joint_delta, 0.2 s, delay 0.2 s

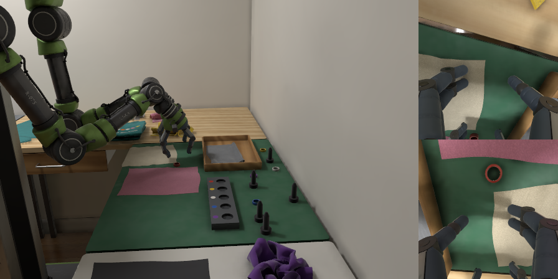R joints -41 17 97 -23 -77 -148, 522 99 31, 5 0 -100, -99 -12 -5, 61, tips 0 -40 145, 12 38 147, -12 39 146. L joints 0 -3 121 -7 -76 -171, 502 236 31, 5 1 -100, 98 17 5, 62, tips 0 40 145, 12 -39 146, -12 -39 146. Torso joints 554. Base. Camera 589 -1149 509, 4 94 -33, 100 -5 -2

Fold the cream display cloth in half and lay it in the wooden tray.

R473450582491452516501t500500500i500500500m500500500 L493446566502475500501t500500500i500500500m500500500 B500500500
